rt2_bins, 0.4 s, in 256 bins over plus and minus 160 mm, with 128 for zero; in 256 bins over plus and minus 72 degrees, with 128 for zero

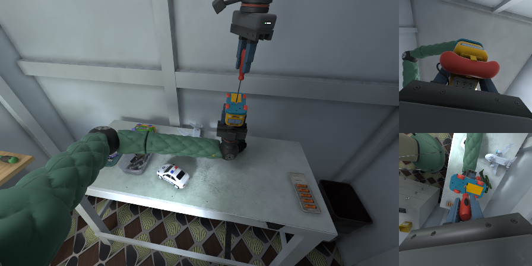R 627 -29 548, 2 3 -100, 86 51 3, 22. L 650 -27 398, 0 0 100, 0 100 0, 57. Base. Head 9 39. Camera 147 14 690, 76 13 -64, 16 -99 0

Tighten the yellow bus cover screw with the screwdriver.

0 128 126 129 126 126 210 255 129 128 128 128 128 128 145 128 128 128 128 128
